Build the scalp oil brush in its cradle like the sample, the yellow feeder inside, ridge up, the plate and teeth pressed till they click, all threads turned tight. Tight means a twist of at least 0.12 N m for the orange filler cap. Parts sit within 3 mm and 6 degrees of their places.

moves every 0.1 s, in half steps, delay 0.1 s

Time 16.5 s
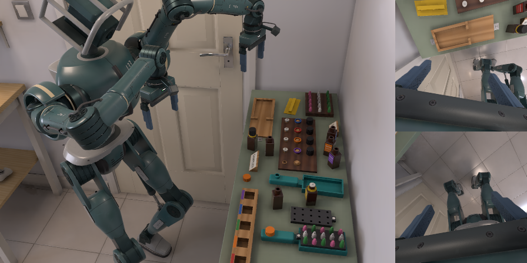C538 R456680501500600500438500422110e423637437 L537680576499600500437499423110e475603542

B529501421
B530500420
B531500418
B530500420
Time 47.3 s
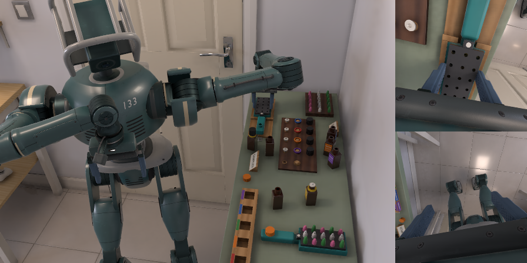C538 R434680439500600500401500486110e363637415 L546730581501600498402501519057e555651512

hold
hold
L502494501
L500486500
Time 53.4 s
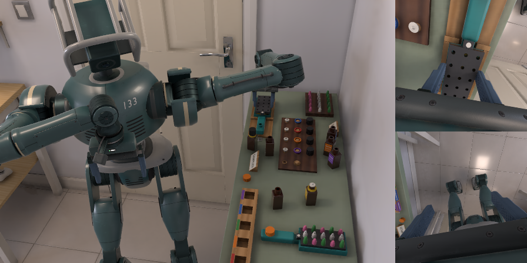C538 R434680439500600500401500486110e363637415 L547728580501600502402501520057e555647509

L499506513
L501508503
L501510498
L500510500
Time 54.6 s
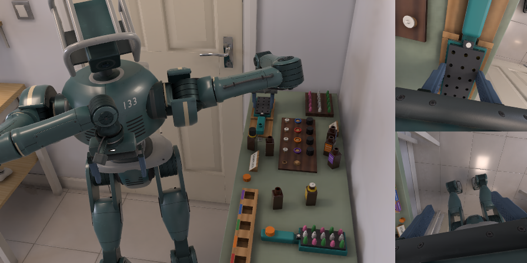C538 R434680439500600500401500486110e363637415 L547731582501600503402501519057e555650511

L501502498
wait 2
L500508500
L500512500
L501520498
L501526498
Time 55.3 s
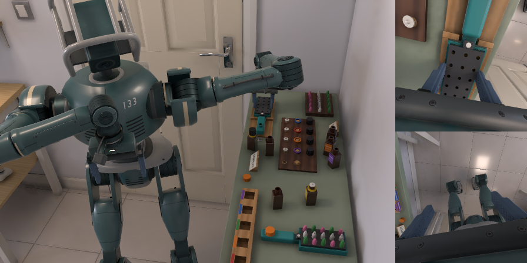C538 R434680438500600500401500486110e363637415 L547731582501600503402501520057e555650511

L501532498
L501536498
L501538498
L501536498
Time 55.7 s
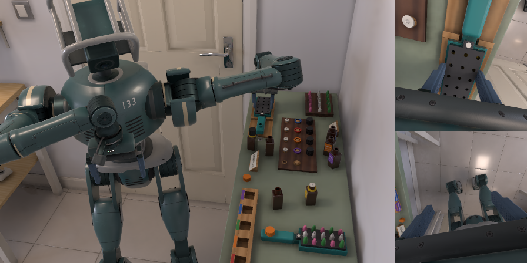C538 R434681438500600500401500486110e363637415 L547731582502600503402501520057e555650511

hold
hold
L501538498
L501540498
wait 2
L501520498
L501502498497500501510
L501500498497500501508
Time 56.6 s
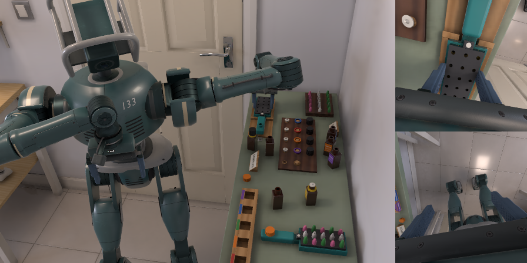C538 R434681438500600500401500486110e363637415 L547731582501600503402501520057e555650511

hold
hold
L501498503
L503500514499500502500
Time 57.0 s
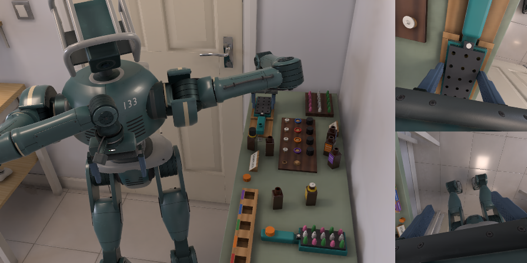C538 R434680439500600500401500486110e363637415 L547731582501600502402501520065e555650511

L504500525496500502500
L502500520
hold
hold
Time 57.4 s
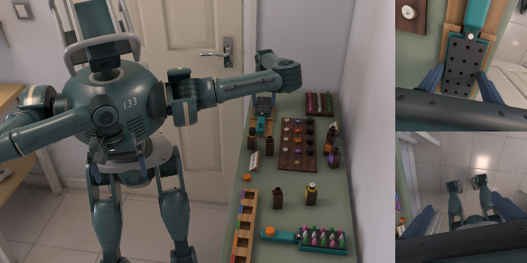C538 R434680439500600500401500486110e363637415 L547731586500600500402500520065e555655514

L500500500500500500483
hold
hold
hold
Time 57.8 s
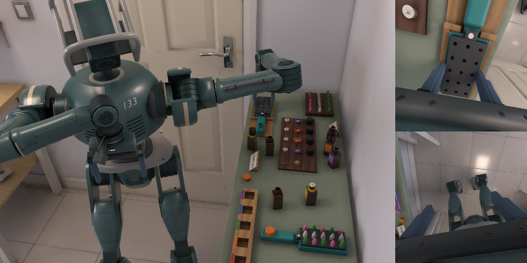C538 R434680439500600500401500486110e363637415 L547731585500600500402500520057e555655514

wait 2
L500508500
L500514500
L500522500
L500528500
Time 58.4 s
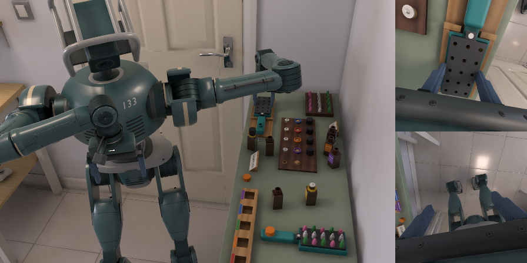C538 R434680438500600500401500486110e363637415 L547731586500600500402500520057e555655514

L500534500
L500540500
hold
L500540500
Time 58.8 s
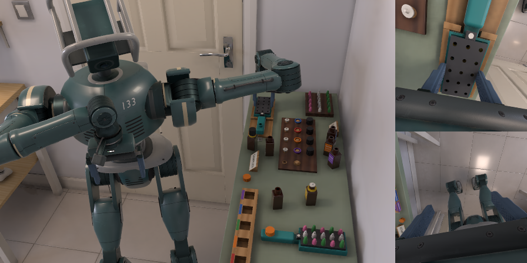C538 R434681438500600500401500486110e363637415 L547731586501600501402500520057e555655514

hold
hold
L500544500
L500548500
hold
L501548498
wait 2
L501524498
L501504498
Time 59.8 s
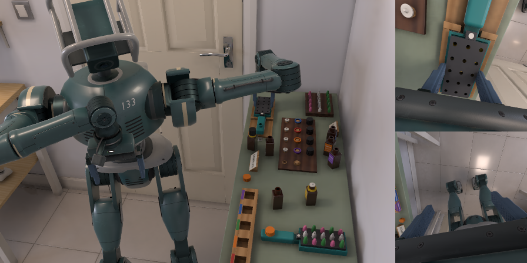C538 R433681438500600500401500486110e363637415 L547731586500600501402500520057e555655514

L499496497
L501492498
L500492500
hold
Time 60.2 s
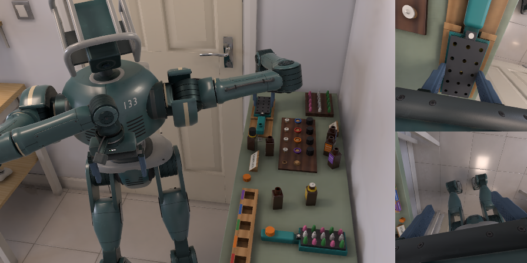C538 R434680439500600500401500486110e363637415 L547731585500600500402500519057e555655514

hold
L500502500501500498500
L498504499
L498506499501500498500
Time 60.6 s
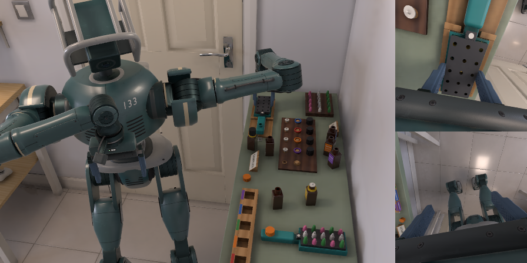C538 R434680439500600500401500486110e363637415 L547731585501600500402501520057e555654514

L500508500503500499510
L500506500502500501508
L500504500500500500500
hold
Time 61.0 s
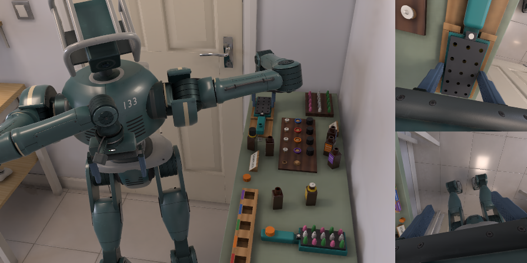C538 R434680439500600500401500486110e363637415 L547731585500600501402500520065e555654513

L500500500
L500490500
L501480498497500501473
L499484497
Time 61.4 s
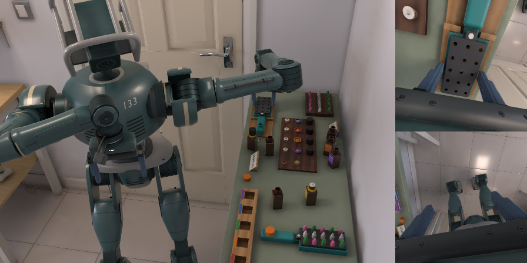C538 R434680439500600500401500486110e363637415 L547730585501600501402501520061e555654513

hold
hold
hold
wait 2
L499506502
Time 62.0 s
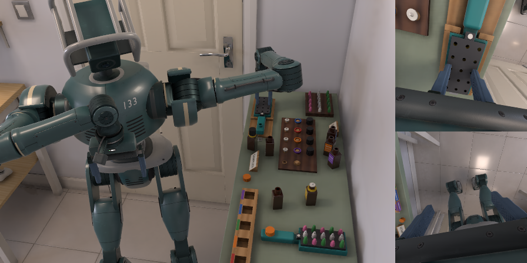C538 R434680439500600500401500486110e363637415 L547728585501600500402501520038e555654513

L501512503501500503500
L502514501
L500516500
L500522500
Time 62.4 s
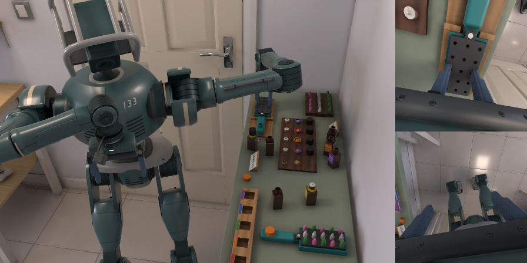C538 R434680438500600500401500486110e363637415 L547730585500600500402500520038e555654513

L501530498
L501536498
L501540498
hold
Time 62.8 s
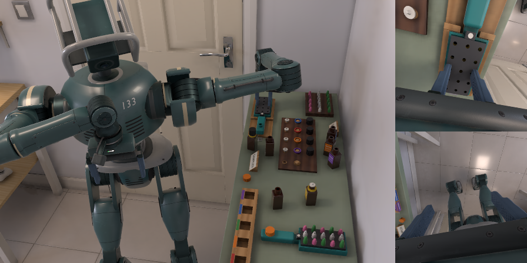C538 R434681438500600500401500486110e363637415 L547730585500600501402500520038e555654514

L499540497
hold
hold
L501520498
L501500498
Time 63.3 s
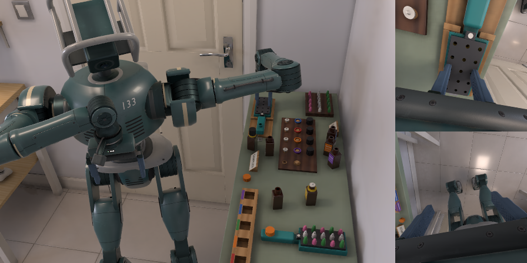C538 R434681438500600500401500486110e363637415 L547730585500600501402500520038e555655514

L501482498
L500466500
L497472501
hold
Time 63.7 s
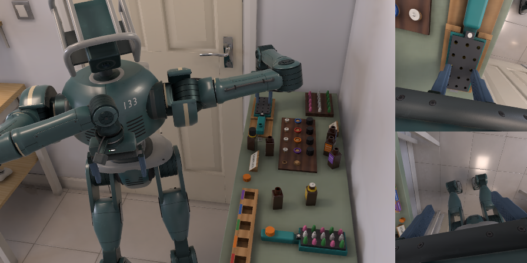C538 R434680439500600500401500486110e363637415 L547726585499600500402500520038e555653513

hold
hold
L510486492500492500500
L521472480501478498500
L540472461501460498500
